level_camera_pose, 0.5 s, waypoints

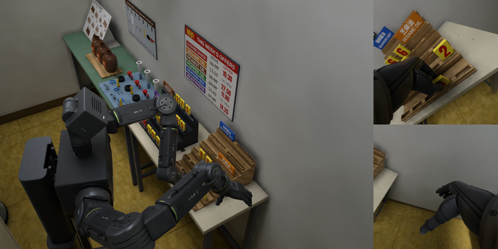R 157 938 661, 0 100 0, 98 0 19, 81, tips 13 -10 103, 18 89 104, 3 90 105, -11 90 102, -24 88 86. L 9 1289 964, 0 100 0, -86 0 -52, 1, tips 12 -28 104, 14 -46 105, 6 -37 61, -8 -34 54, -18 -33 49. Base. Camera 1344, 0 67 74, 100 0 0
R539735415500600500598500519081t500500500i500500500m500500500r500500500l500500500 L502822491500600500414500448001t500500500i500500500m500500500r500500500l500500500 B500500500

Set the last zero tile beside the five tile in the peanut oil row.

L502813493500600500414500448000t500496500i500503499m500500498r499500498l500500499
